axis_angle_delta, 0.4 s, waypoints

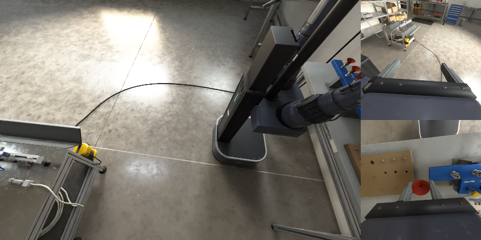R 407 -238 138, 0 -1 -100, 1 100 -1, 43. L -169 475 297, -86 -32 -41, -35 94 0, 110. Base. Camera -504 -668 735, -7 49 -87, 99 14 0

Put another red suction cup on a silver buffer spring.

right position: -0.2 10.5 1.7; rotation: 0.93 0.34 0.13 0.5; gripper: 3.0
left position: 0.0 -0.1 0.0; rotation: -0.64 0.08 0.76 0.1
base: 0.0 0.0 0.0
